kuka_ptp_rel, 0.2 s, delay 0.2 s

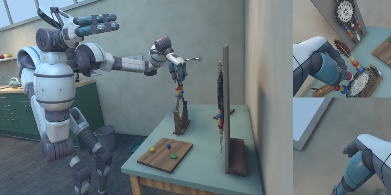R joints 68 14 4 132 19 -82 101, 740 -226 596, 73 68 3, 68 -72 -9, 119, tips 21 -14 152, 30 130 154, 6 130 155. L joints 78 62 -35 119 63 -82 29, 689 303 302, 1 0 -100, -96 26 -1, 0, tips 28 -49 152, 31 -69 154, 6 -57 150. Torso joints 424. Base. Camera 1161 -660 501, -58 77 -25, 81 57 -13

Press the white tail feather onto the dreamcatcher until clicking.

L: SET_thumb({thumb_x -3.4, thumb_y 7.9, thumb_z 3.1})
L: SET_index({index_x 0.4, index_y -4.3, index_z 2.7})
L: SET_middle({middle_x -0.2, middle_y -1.9, middle_z 1.2})
